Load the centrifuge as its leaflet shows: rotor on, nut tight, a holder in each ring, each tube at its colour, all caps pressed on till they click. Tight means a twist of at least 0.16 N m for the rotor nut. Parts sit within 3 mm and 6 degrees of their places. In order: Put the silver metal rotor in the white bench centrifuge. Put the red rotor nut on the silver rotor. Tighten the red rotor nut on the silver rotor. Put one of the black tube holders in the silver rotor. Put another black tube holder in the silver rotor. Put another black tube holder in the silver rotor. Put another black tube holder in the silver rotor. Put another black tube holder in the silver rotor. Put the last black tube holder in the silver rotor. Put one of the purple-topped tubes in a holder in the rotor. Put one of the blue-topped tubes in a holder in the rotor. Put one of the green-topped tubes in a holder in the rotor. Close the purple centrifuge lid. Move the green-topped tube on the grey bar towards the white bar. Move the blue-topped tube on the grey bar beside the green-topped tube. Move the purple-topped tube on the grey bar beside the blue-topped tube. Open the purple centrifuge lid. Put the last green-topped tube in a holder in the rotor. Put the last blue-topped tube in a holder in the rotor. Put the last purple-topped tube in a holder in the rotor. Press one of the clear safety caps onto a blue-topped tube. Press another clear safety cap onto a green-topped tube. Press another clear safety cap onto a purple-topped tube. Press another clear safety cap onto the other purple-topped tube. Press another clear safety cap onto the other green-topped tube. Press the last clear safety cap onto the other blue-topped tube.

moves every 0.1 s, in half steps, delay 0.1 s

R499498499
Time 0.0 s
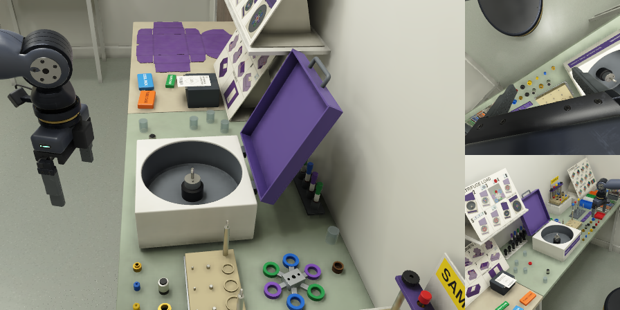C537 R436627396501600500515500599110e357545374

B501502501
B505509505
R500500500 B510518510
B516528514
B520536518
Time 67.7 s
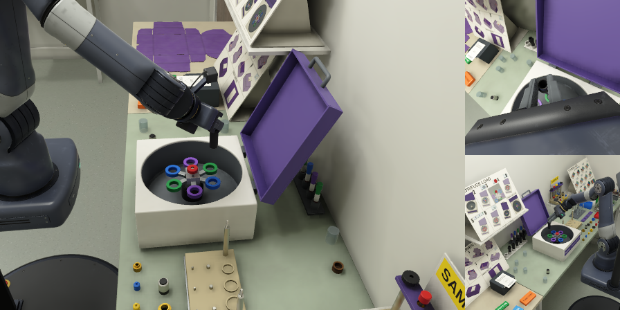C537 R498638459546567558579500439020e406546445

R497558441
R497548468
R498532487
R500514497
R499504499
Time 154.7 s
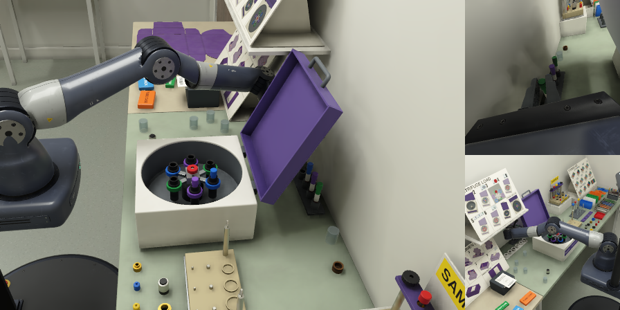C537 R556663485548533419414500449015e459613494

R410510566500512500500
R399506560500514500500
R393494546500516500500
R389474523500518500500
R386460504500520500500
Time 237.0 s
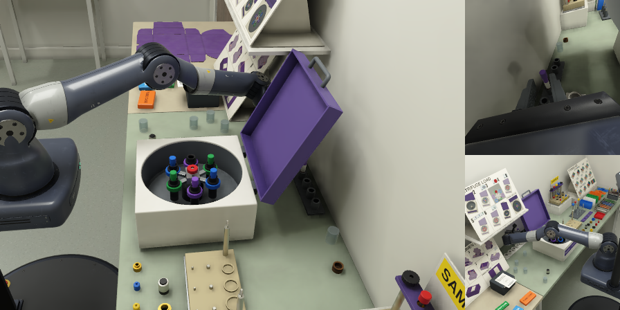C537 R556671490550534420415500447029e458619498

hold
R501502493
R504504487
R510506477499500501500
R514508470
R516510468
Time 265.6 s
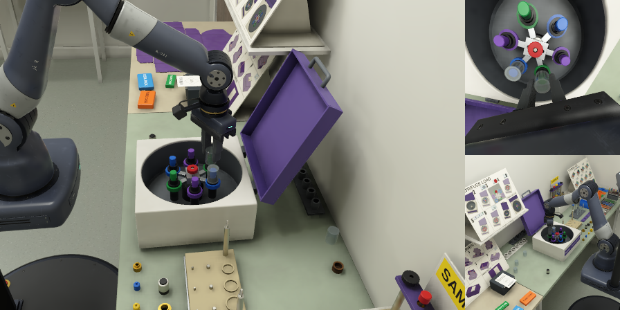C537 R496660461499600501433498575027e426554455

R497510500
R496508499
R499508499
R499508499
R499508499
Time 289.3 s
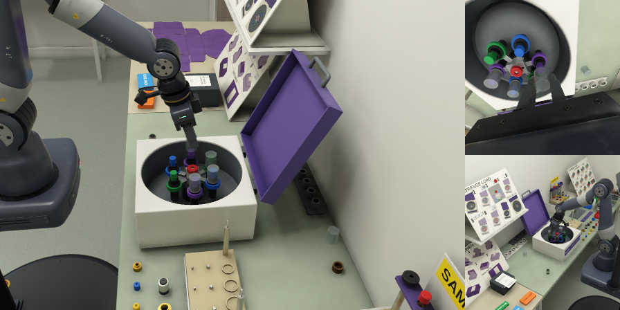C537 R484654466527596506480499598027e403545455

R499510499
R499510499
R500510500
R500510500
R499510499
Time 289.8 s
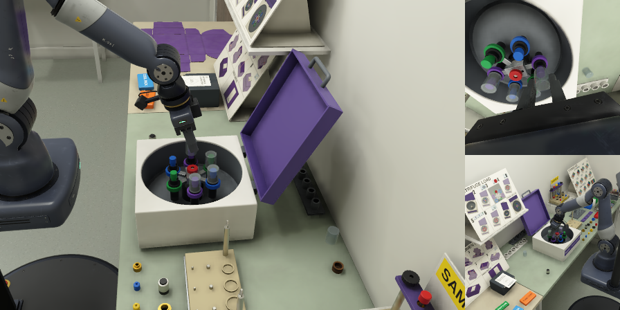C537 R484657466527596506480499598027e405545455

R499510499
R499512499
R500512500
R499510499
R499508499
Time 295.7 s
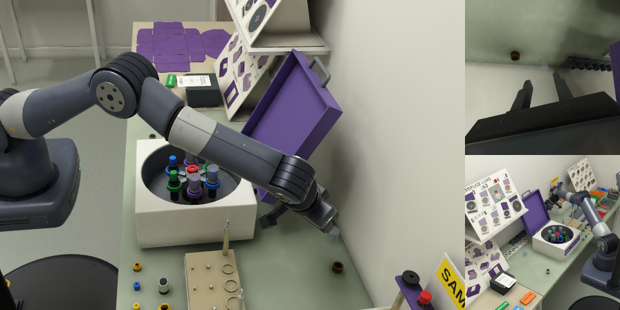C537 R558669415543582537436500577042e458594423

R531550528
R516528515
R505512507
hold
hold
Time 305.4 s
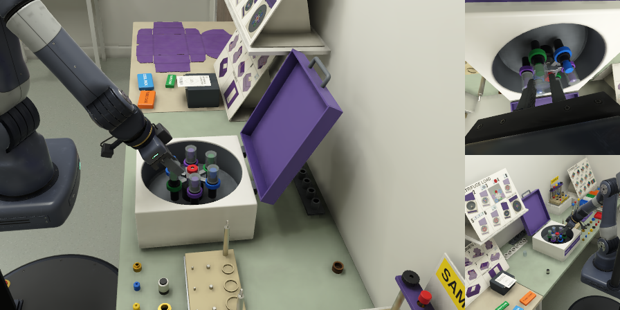C537 R477657445552582524458500591027e396543447

hold
hold
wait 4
R501504499
R501508499
R499508499
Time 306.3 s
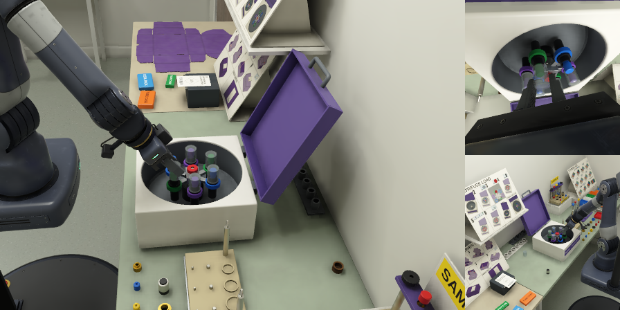C537 R477658445552582524458500591027e396543447

R499506499
R500506500
R500508500
R500512500
R500516500
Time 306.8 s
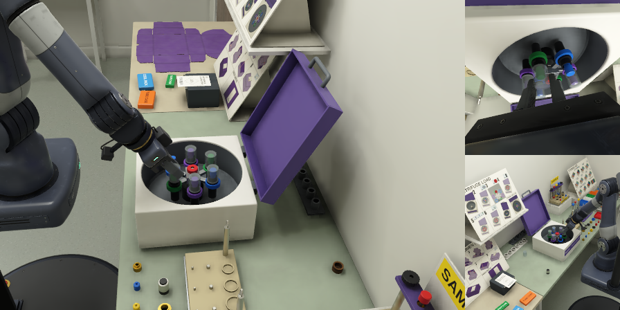C537 R477660444552582524458500591027e398544446

R503516500
R500510500
R500510500
R500512500
R500516500
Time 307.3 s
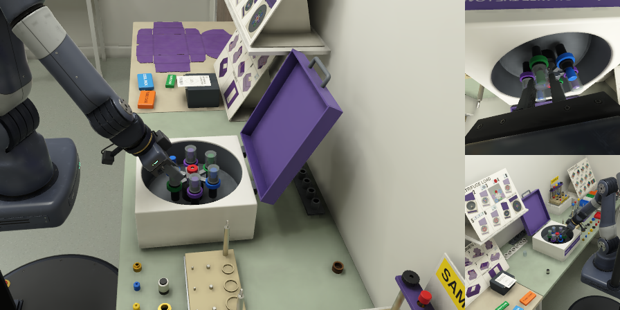C537 R477662444553582524458500591027e401544445

R500518500
R501500499
hold
R501502501
hold
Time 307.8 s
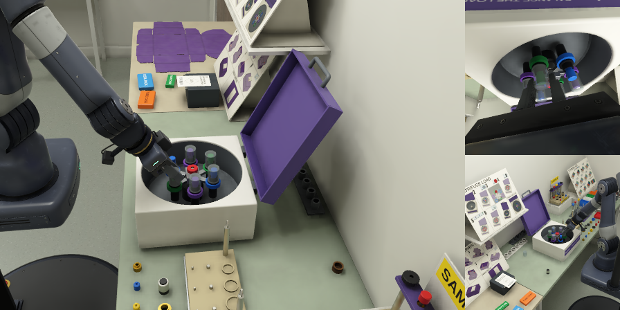C537 R477662444552582524458500591027e401544445

hold
hold
hold
R500500500
hold
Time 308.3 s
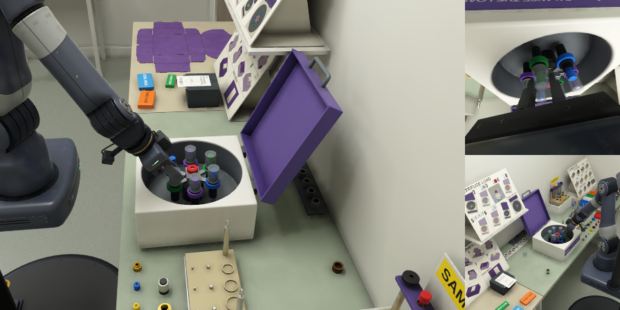C537 R477662444552582524458500591027e401544445

hold
hold
hold
hold
hold
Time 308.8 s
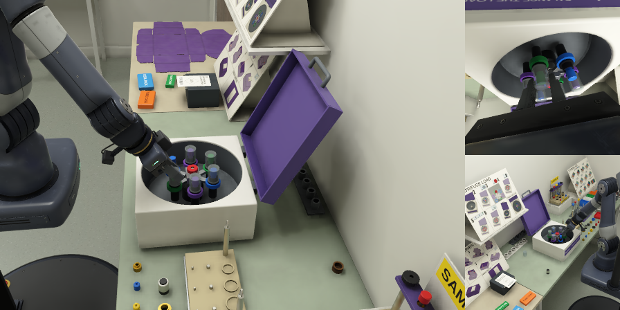C537 R477662444552582524458500591027e401544445

hold
hold
R500500500500500500510
R500500500500500500508
hold
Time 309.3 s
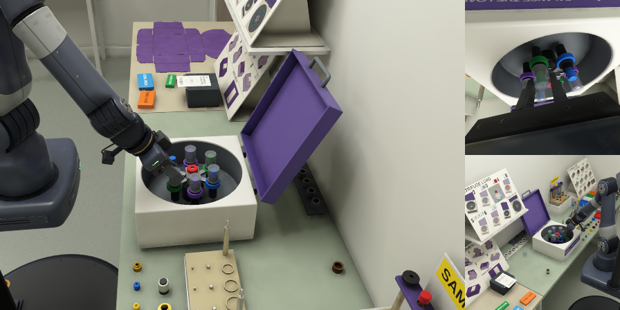C537 R477662444552582524458500591035e401544445

hold
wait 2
R490486496
R481470494500502503507
R472450501499502504500
R474436514497502506500
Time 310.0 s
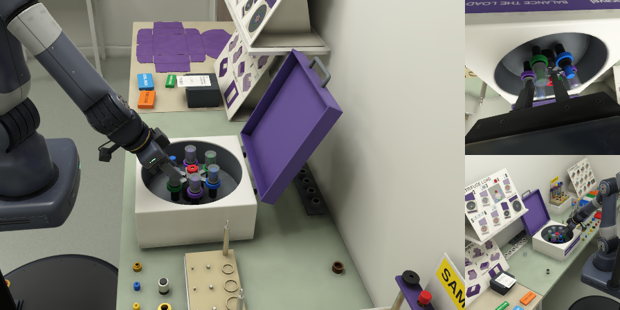C537 R475659444552582523459500591037e396543447

R489446542497504506500
R513466569498506509500
R535490589496508510500
R550508600496508510500
R557520604496510513500
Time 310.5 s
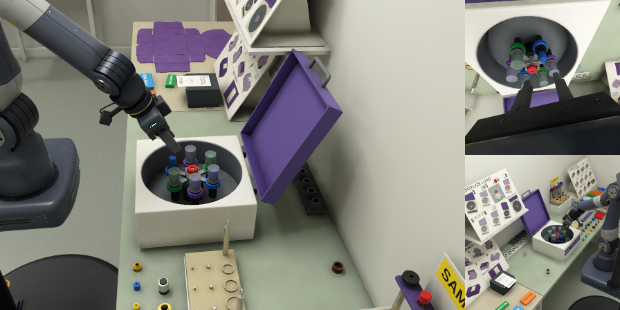C537 R475648458547586519463500593042e384542452

R557526601496510513500
R557528601496510513500
R557530601496510513500
R560538598498510511500
R559544592499508513500
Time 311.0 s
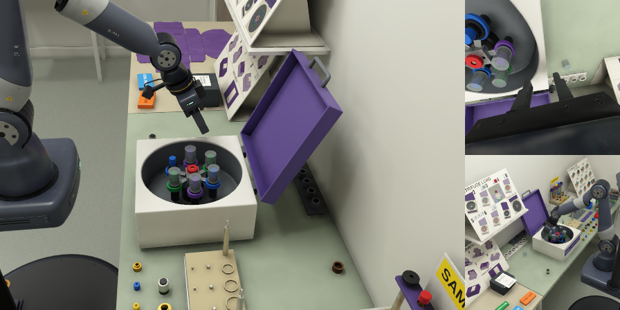C537 R491654487537592511471501596042e407546461

R558556588499508513500
R556566578499508510500
R548572557499506507500
R537572537500504506500
R522556517500502503500
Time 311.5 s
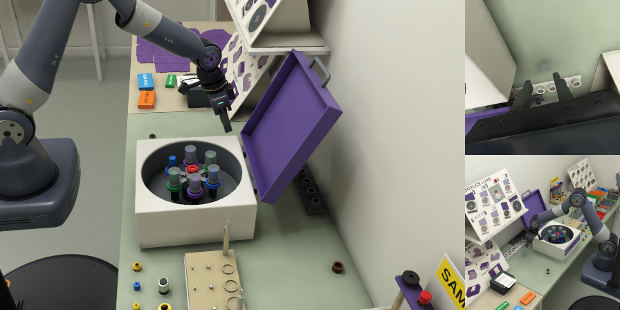C537 R507671509528596506478500598042e431561477

R512534505
R503516500500500500500
hold
hold
hold
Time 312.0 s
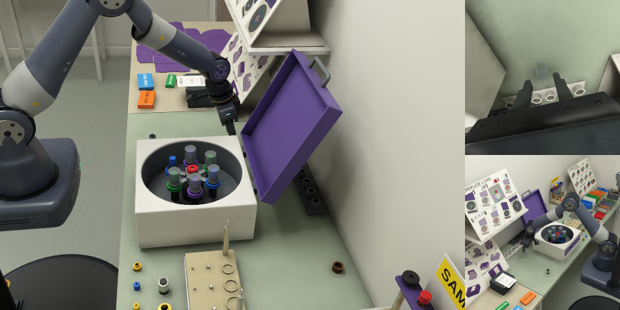C537 R510680512527596506479500598042e437568481

hold
hold
R498496496
hold
R497498497
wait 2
R501504499
R503512500
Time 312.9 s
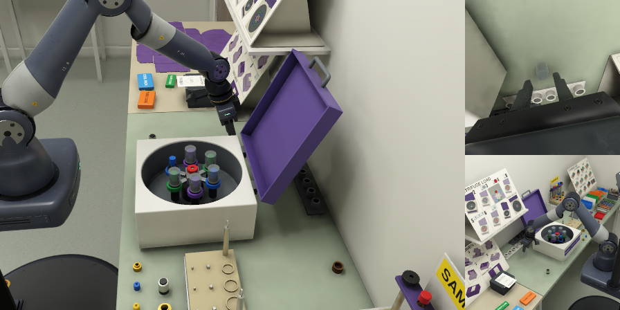C537 R510680512527596506479500598042e437567480

R506522500501502499500
R507532501
R510534501
R510530501
R506520500
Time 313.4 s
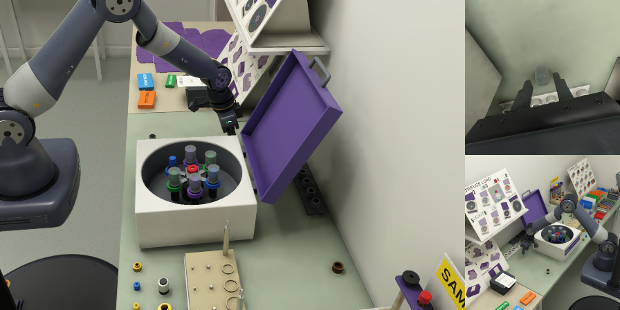C537 R512687512527596506480500598042e441572482

R501512499
R499504499
R499500499
hold
hold
R499498499500500500476
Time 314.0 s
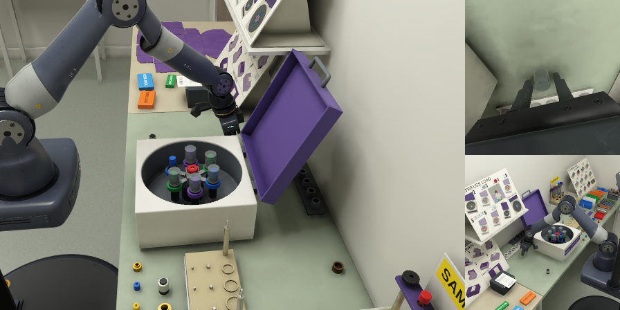C537 R513690512527596506480500598042e443574483

hold
hold
hold
hold
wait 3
R499482499
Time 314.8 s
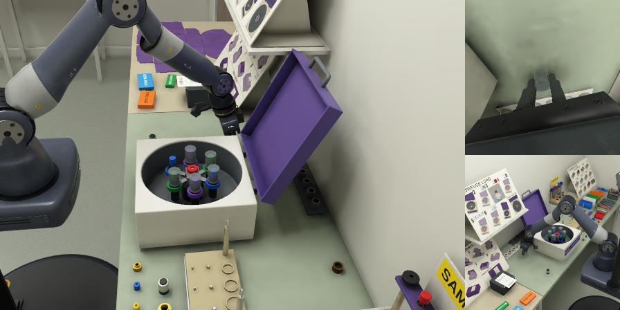C537 R513690512527596506480500598027e443574483

R498462496
R492432490
R486406482
R477394468
R468396452
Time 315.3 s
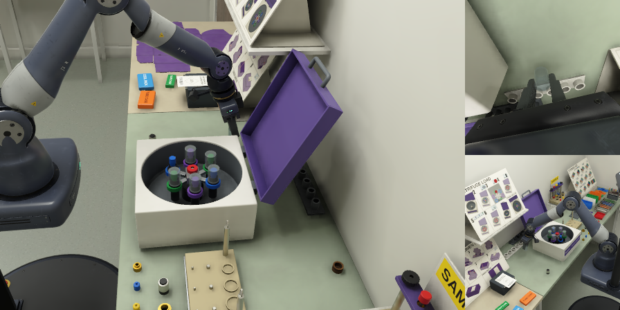C537 R511674510527596506480500598027e436566479

R455410437
R446424426
R438442414
R435456405
R432468403
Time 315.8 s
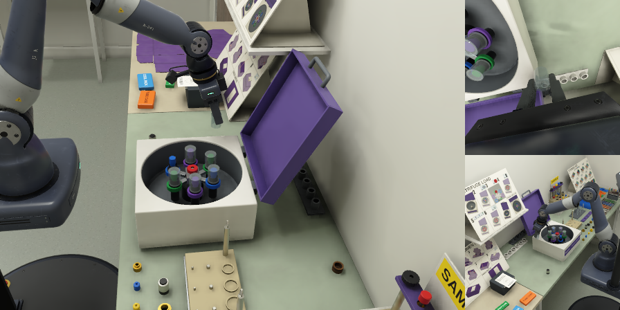C537 R497652490527596506480499598027e417550465

R432476403
R430480401
R430486404
R439502415
R455518434
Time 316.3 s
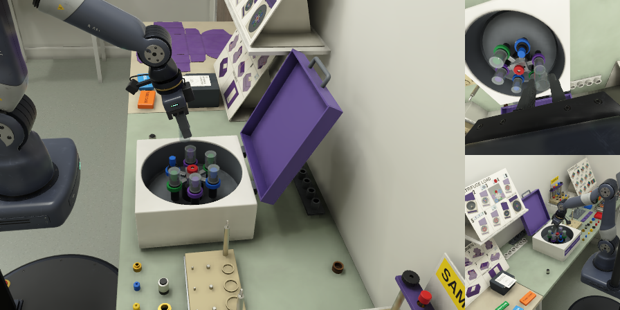C537 R479647465528596506480499598027e395543454

R474526460
R489526485
R497516494500500500500
hold
hold
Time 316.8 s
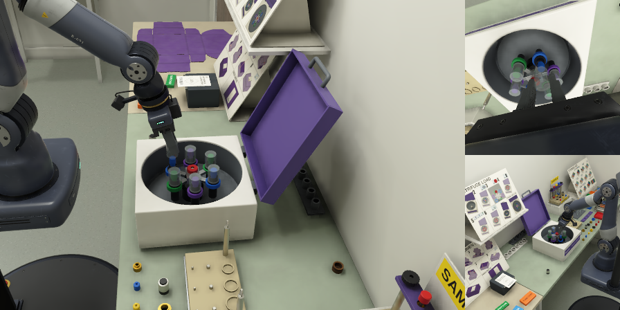C537 R474652457527596506480500598027e392542452

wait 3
R501500501
hold
hold
R500500500
hold
hold
R500504497
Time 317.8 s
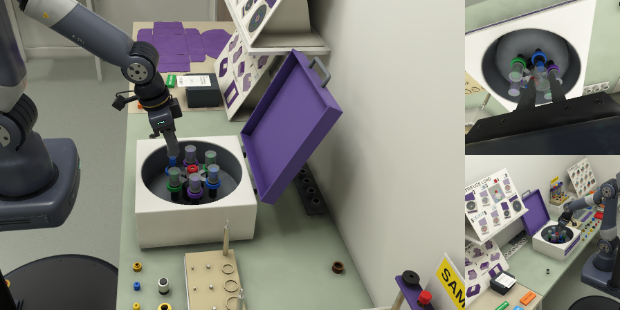C537 R474652458527596506480500598027e392542452

R500508497
R500508500
R500508500
R500510500
R500510500
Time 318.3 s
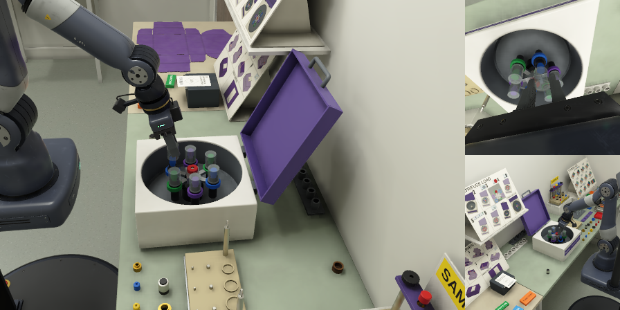C537 R474655457527596506480500598027e394543452

R499510499
R499510499
R500510500
R500510500
R499510499
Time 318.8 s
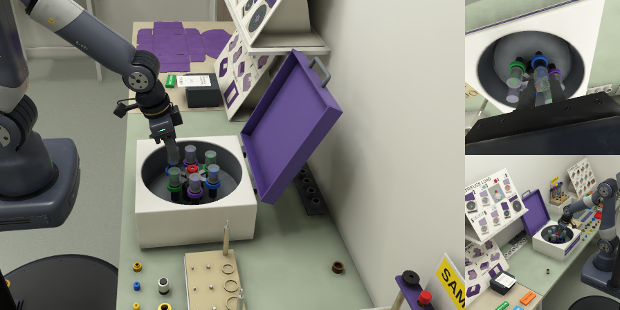C537 R474658458527596506480500598027e396543452

R499510499
R500510500
R500510500
R499510499
R499510499
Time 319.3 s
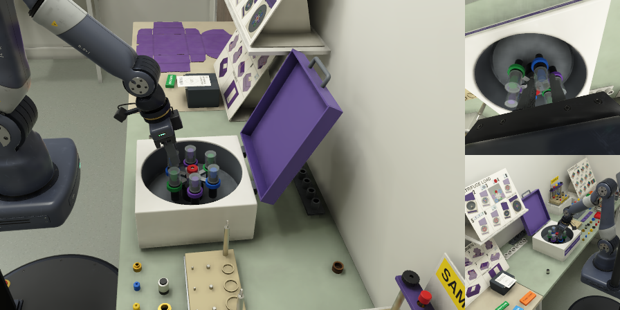C537 R474660458527596506480500598027e399543452

R499510499
R500510500
R500510500
R497508500
R499512499
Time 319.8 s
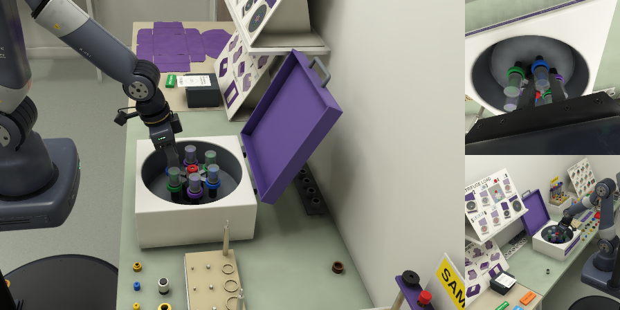C537 R474663458528596506480500598027e401544452

R499516499
R499520499
R501500499500500500500
R500498500
R500500500
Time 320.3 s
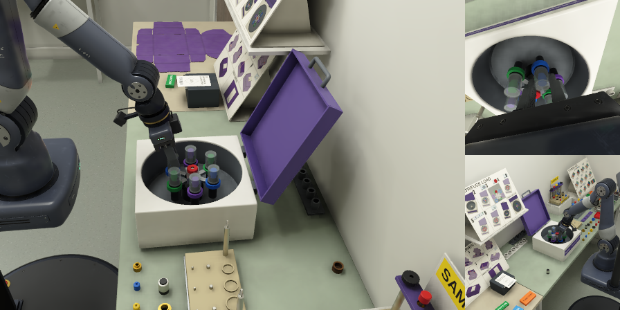C537 R474663458528596506480500598027e400544452

hold
hold
hold
hold
hold
